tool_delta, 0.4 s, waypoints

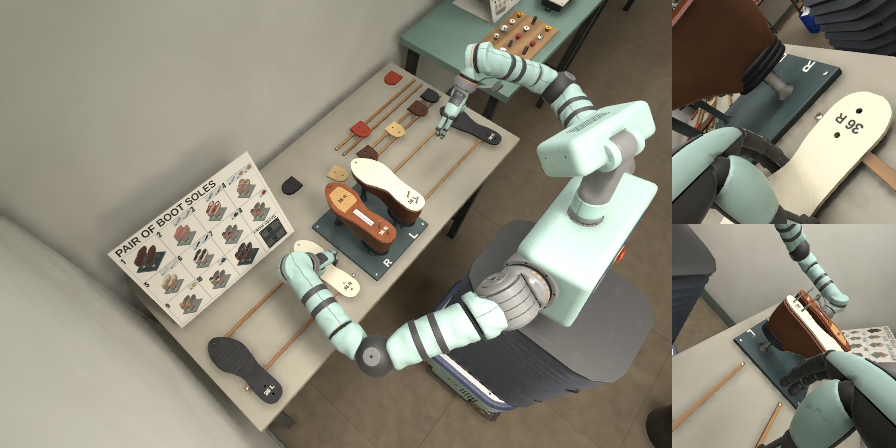R 327 962 842, 1 100 0, -65 0 -76, 66, tips 12 0 104, 18 79 106, 3 78 105. L -35 1144 463, 0 100 0, -66 0 -75, 54, tips 13 -6 104, 17 -71 105, 3 -74 105. Base. Camera 1158, 0 88 47, 100 1 0

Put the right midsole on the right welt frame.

R500501501t500499500i500500500m500500500 L500500470500500499486t499483499i500509499m500507499 B500500500
